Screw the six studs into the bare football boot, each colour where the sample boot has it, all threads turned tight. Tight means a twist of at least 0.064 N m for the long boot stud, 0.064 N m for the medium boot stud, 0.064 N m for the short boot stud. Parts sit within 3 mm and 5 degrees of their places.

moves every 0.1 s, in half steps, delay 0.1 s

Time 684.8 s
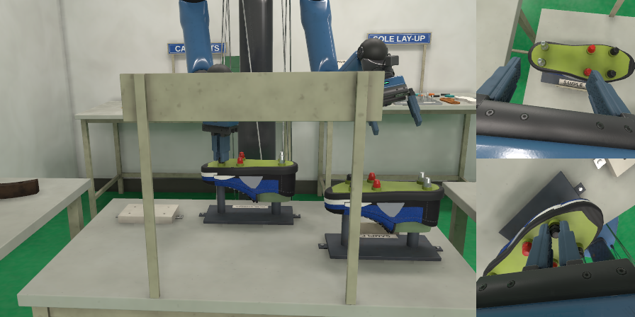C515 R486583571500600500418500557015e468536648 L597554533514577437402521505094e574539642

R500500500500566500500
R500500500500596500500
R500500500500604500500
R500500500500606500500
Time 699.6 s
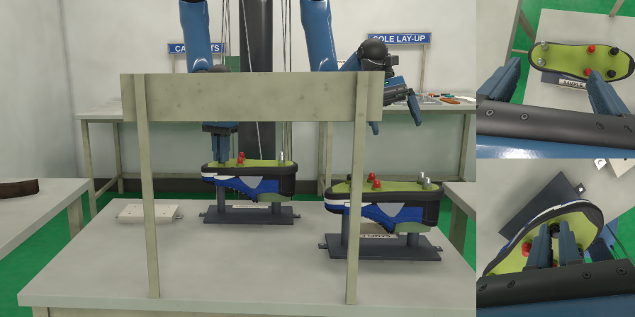C515 R486583571500600500418500557014e468536648 L597554533514577437402521505094e574539642

R500500500500586500500
R500500500500602500500
R500500500500606500500
R500500500500606500500
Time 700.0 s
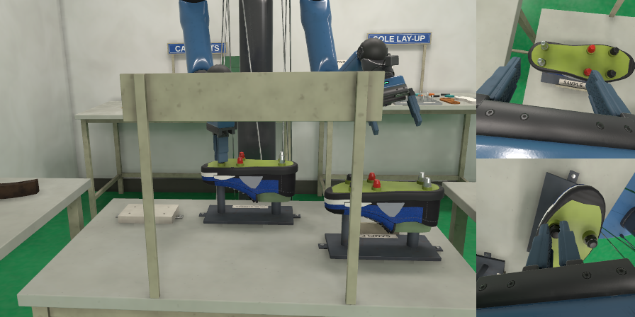C515 R486583571500600500468500595014e468536648 L597554533514577437402521505094e574539642

R500500500500606500500
R502500500500606500500
R502500500500606500500
R500500500500606500500
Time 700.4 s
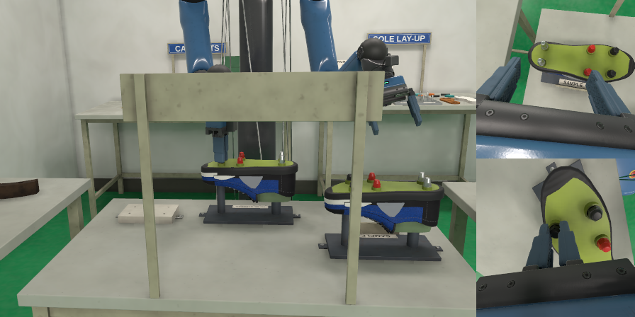C515 R486583571500600500546500589014e468536648 L597554533514577437402521505094e574539642

R500500500500604500500
R500500500500606500500
R500500500500606500500
R500500500500606500500
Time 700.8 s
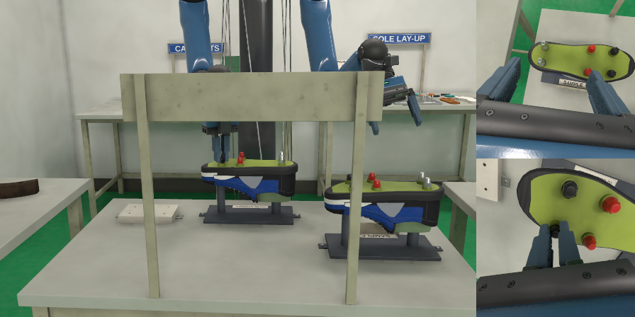C515 R486583571500600500596500529014e468536648 L597554533514577437402521505094e574539642

R500500500500606500500
R500500500500606500500
R500500500500606500500
R500500500500606500500
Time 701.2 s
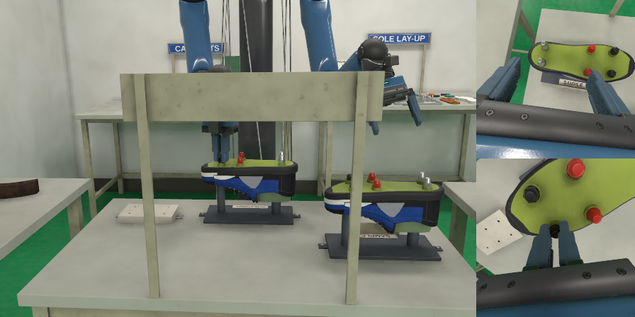C515 R486583571500600500587500451014e468536648 L597554533514577437402521505094e574539642

R500500500500606500500
R500500500500606500500
R500502500500606500500
R500502500500606500500
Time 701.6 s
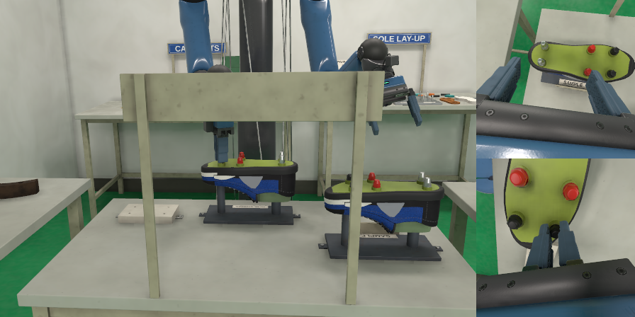C515 R486583571500600500525500403014e468536648 L597554533514577437402521505094e574539642

R500502500500606500500
R500502500500606500500
R500502500500606500500
R500502500500606500500
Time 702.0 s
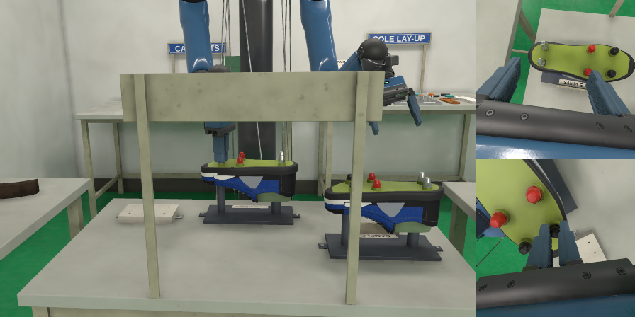C515 R486583571500600500447500415014e468536648 L597554533514577437402521505094e574539642

R500502500500598500500
R500502500500562500500
R500502500500522500500
hold
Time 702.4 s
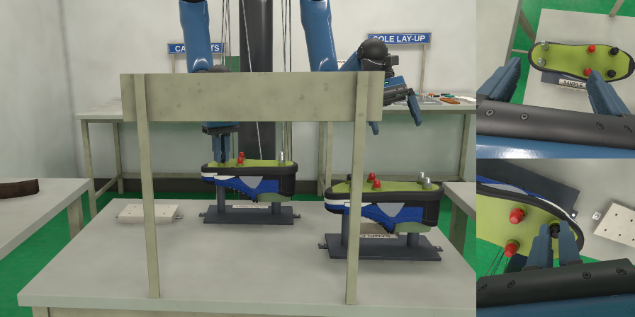C515 R486583571500600500409500458014e468536648 L597554533514577437402521505094e574539642

hold
R500502500500498500511
hold
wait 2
R500500500500500500500
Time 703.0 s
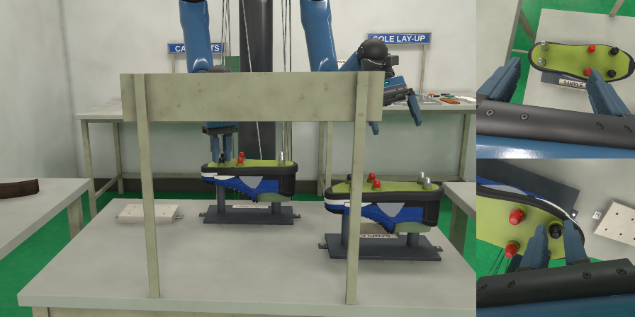C515 R486583571500600500409500458025e468536648 L597554533514577437402521505094e574539642

hold
R500498502500474500500
R500498502500430500500
R500498500500400500500
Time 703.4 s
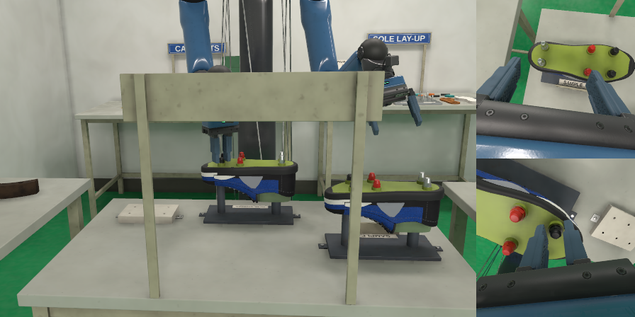C515 R486583571500600500417500444025e468536648 L597554533514577437402521505094e574539642

R500500500500392500500
R500500500500390500500
R500500500500390500500
R500498500500390500500
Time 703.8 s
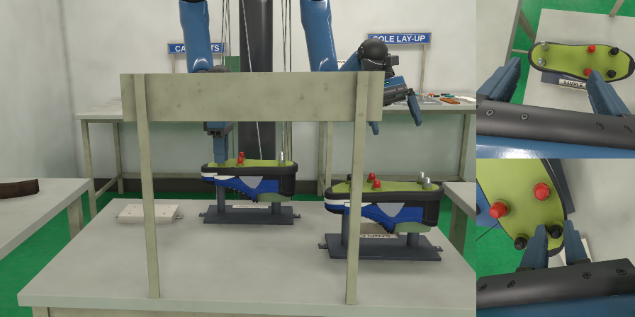C515 R486583571500600500484500401025e468536648 L597554533514577437402521505094e574539642

R500498502500390500500
R500498502500388500500
R500500500500390500500
R500500500500390500500
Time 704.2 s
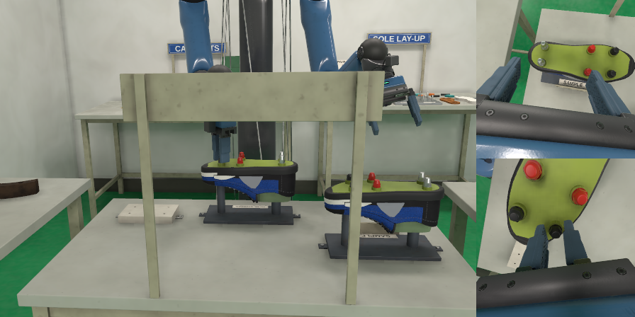C515 R486583571500600500563500422025e468536649 L597554533514577437402521505094e574539642

R500500500500390500500
R500500500500390500500
R500498500500390500500
R500498500500390502500
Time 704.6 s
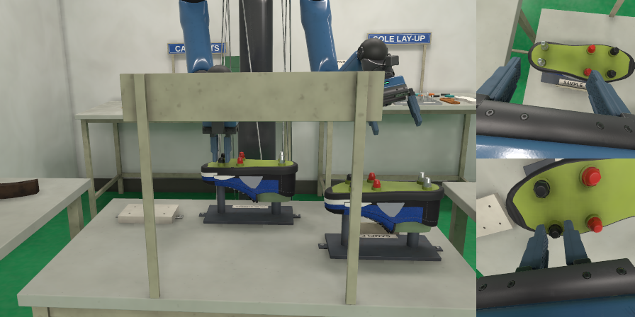C515 R486583571500600500600500494025e468536648 L597554533514577437402521505094e574539642

R498500500500390502500
R500500502500390500500
R500500502500390500500
R500500500500390500500
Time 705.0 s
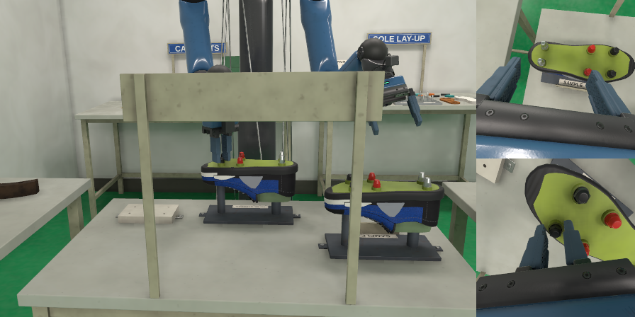C515 R486583571500600500571500570025e468536648 L597554533514577437402521505094e574539642

R500500500502390500500
R500498500500414500500
R500498500500460500500
R500500500500490500500
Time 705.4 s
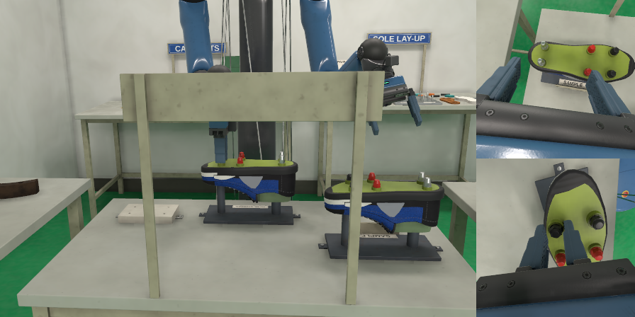C515 R486583571500600500510500600025e468536648 L597554533514577437402521505094e574539642

hold
hold
R500498502500500500484
hold
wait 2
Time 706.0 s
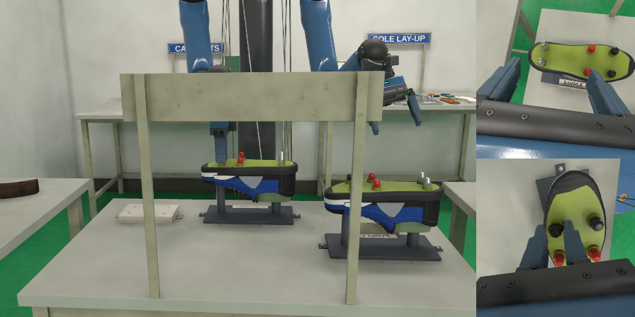C515 R486583571500600500508500600022e468536648 L597554533514577437402521505094e574539642

hold
hold
R500500500500526500494
R498500500500568500500
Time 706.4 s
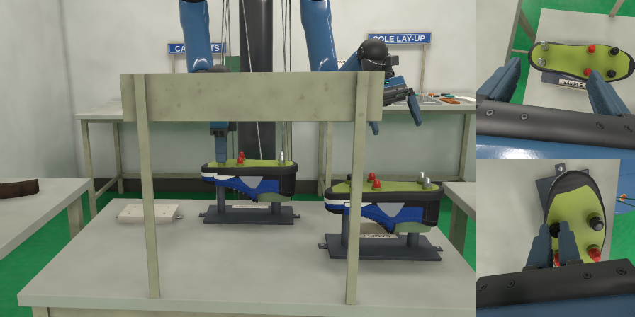C515 R486583571500600500511500599014e468536648 L597554533514577437402521505094e574539642

R498500500500598500500
R498500500500606502500
R500500502500608502500
R500500502500608500500
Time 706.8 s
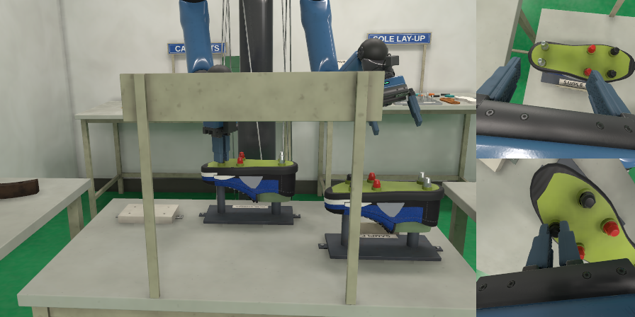C515 R486583571500600500574500567014e468536648 L597554533514577437402521505094e574539642

R500500502500608500500
R500500502500608500500
R500500502500608500500
R500500502500608500500
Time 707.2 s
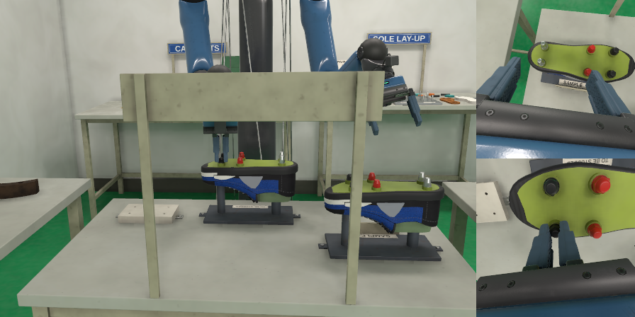C515 R486583571500600500600500492014e468536648 L597554533514577437402521505094e574539642

R500500502500608500500
R500500502500608500500
R500500502500608500500
R500500502500608500500
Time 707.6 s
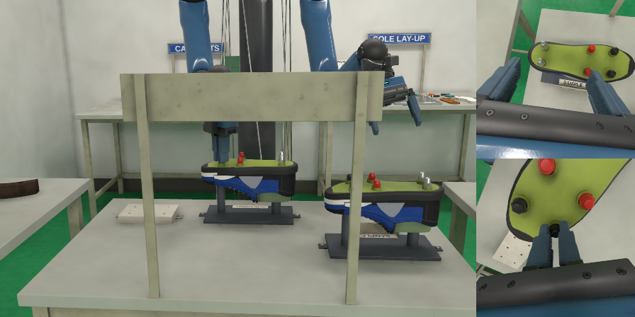C515 R486583571500600500562500421014e468536648 L597554533514577437402521505094e574539642

R500500502500608500500
R500500502500608500500
R500500502500608500500
R500500502500608500500
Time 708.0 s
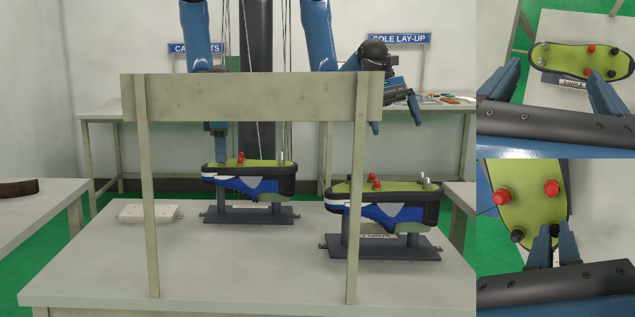C515 R486583571500600500485500401014e468536648 L597554533514577437402521505094e574539642

R500500500500598500500
R500500500500576500500
R500498500500548500500
R500498500500522500500
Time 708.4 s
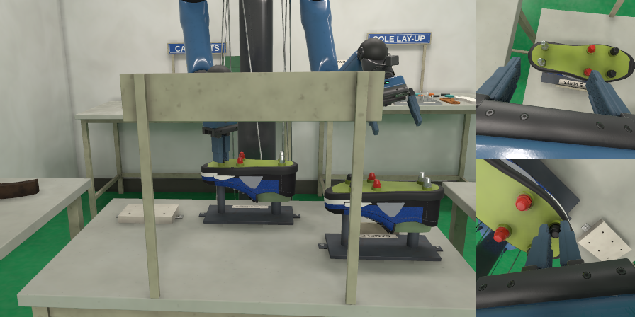C515 R486583571500600500429500430016e468536648 L597554533514577437402521505094e574539642

hold
hold
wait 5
R500496500498502500534
hold
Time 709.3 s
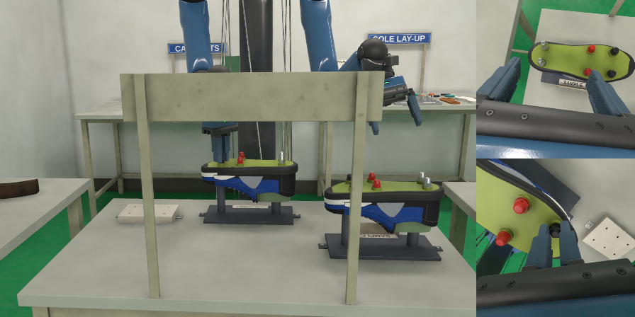C515 R486583571500600500425501434016e468536648 L597554533514577437402521505094e574539642

hold
R500498502
hold
hold
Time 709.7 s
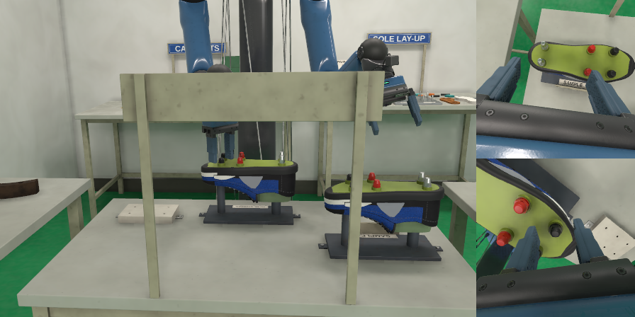C515 R486583571500600500425500434050e468536649 L597554533514577437402521505094e574539642

R500498500
R500492500
R500482500
R500470502
R499460506492500499500
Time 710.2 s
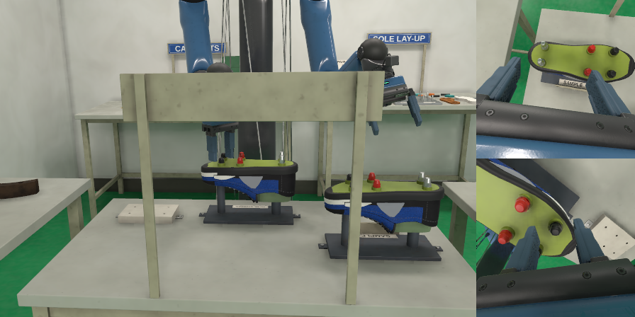C515 R486581571500600500425500434050e468536648 L597554533514577437402521505094e574539642

R496454517479500495500
R492452531469500492500
R488452548465500493500
R487456556465500493500
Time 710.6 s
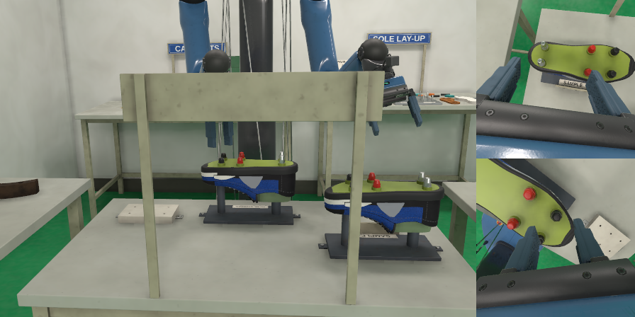C515 R485571575503599486425493435050e466540657 L597554533513577437402521505094e574539642

R489460552465500493500
R491466542464500491500
R494474531464500491500
R495480521465500493500
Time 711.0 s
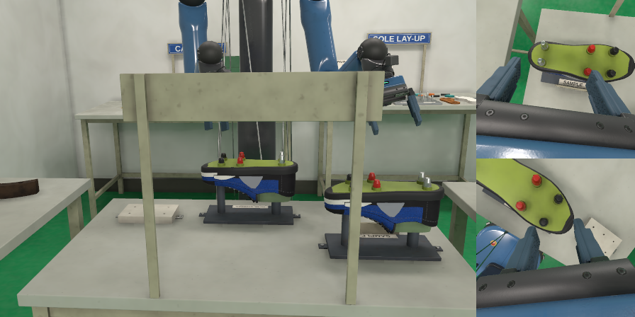C515 R483562586509591459424480438050e461547678 L597553533514577437402521505094e574539642

R497484510465500493500
R499488504473500494500
hold
R500498500496500499500
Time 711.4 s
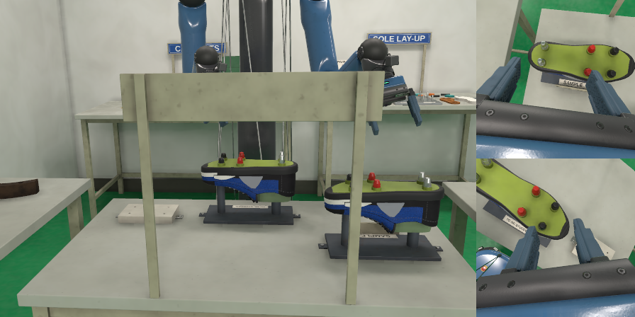C515 R482559589514578439422470445050e458548695 L597554533514577437402521505094e574539642

hold
hold
hold
hold
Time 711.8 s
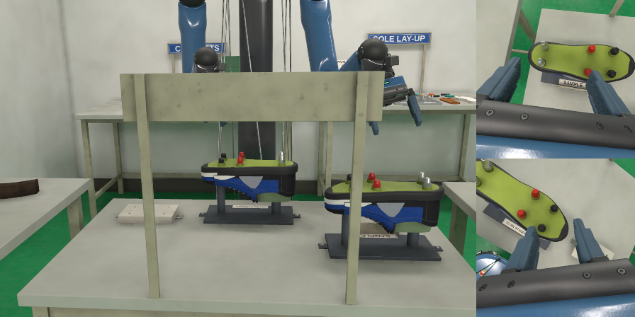C515 R482559588514576437422470445050e457548696 L597554533514577437402521505094e574539642

hold
R500500500
hold
hold
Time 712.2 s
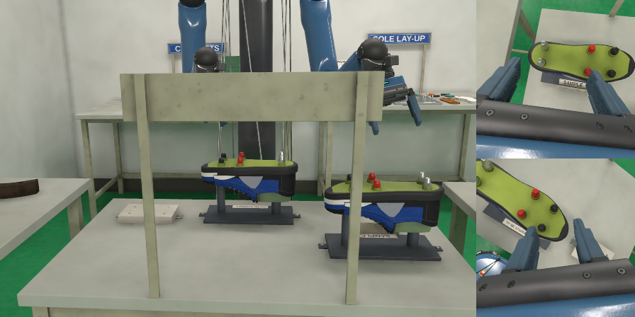C515 R482559589514576437422470445050e457548696 L597554533514577437402521505094e574539642

hold
hold
hold
hold
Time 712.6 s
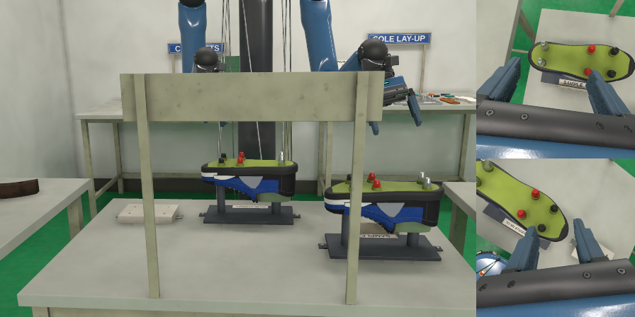C515 R482559588514577437422470445050e457548696 L597554533514577437402521505094e574539642

hold
hold
hold
hold
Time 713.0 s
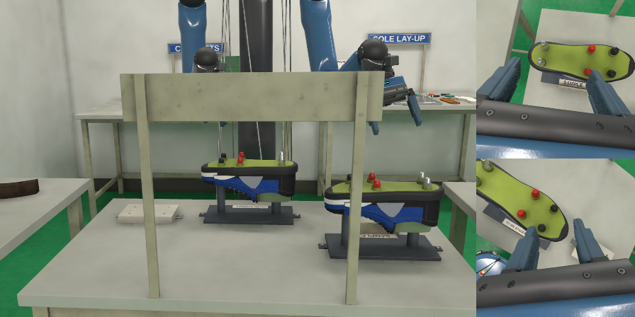C515 R482559589514576437422470445050e457548696 L597554533514577437402521505094e574539642

done
